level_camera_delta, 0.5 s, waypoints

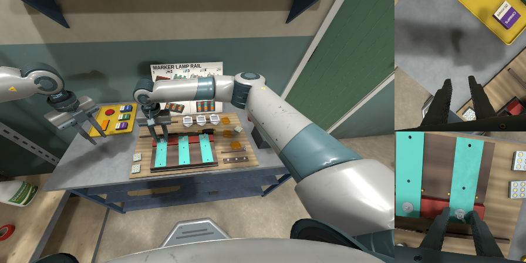R -173 510 394, 0 100 0, -100 0 -9, 40. L -415 435 340, 0 100 0, 53 0 85, 33. Base. Camera 582, 0 76 66, 100 0 0

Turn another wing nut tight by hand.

R500500500500585500469 L500500500 B500500500
